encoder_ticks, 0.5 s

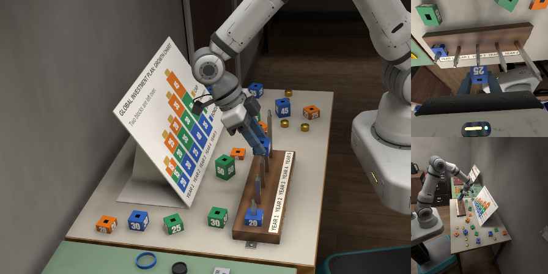R joints -9 25 109 14 74 20, 445 114 153, -47 16 -87, -32 -95 0, 35. Torso joints 454. Base. Camera 594 1162 861, -2 -84 -54, -99 8 -8
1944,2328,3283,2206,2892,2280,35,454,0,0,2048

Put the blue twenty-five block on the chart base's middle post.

1942,2333,3286,2205,2882,2277,0,454,0,0,2048
